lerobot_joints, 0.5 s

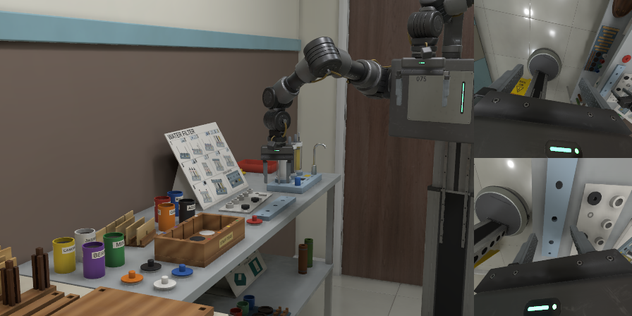R joints 106 -5 124 116 54 2 125, 419 -446 109, 0 1 -100, 62 -78 -1, 65. L joints 142 10 -116 105 -61 45 -160, 452 80 407, 0 0 -100, 26 -97 0, 110. Torso joints 803. Base. Camera 1994 758 528, -74 -65 -17, -66 75 0
{"right_j1.pos": 106.5, "right_j2.pos": -4.7, "right_j3.pos": 123.6, "right_j4.pos": 115.9, "right_j5.pos": 54.5, "right_j6.pos": 2.0, "right_j7.pos": 124.8, "right_grip.pos": 59, "left_j1.pos": 142.2, "left_j2.pos": 9.6, "left_j3.pos": -116.1, "left_j4.pos": 104.9, "left_j5.pos": -60.5, "left_j6.pos": 45.5, "left_j7.pos": -159.7, "left_grip.pos": 100, "t1.pos": 803.3, "forward.pos": 0.0, "left.pos": 0.0, "turn_left.pos": 0.0}

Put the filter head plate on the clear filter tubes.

{"right_j1.pos": 100.1, "right_j2.pos": -1.5, "right_j3.pos": 129.8, "right_j4.pos": 110.3, "right_j5.pos": 49.6, "right_j6.pos": -2.9, "right_j7.pos": 147.3, "right_grip.pos": 59, "left_j1.pos": 142.1, "left_j2.pos": 9.5, "left_j3.pos": -116.1, "left_j4.pos": 104.9, "left_j5.pos": -60.5, "left_j6.pos": 45.5, "left_j7.pos": -159.7, "left_grip.pos": 100, "t1.pos": 803.8, "forward.pos": -0.2, "left.pos": 0.0, "turn_left.pos": 0.0}
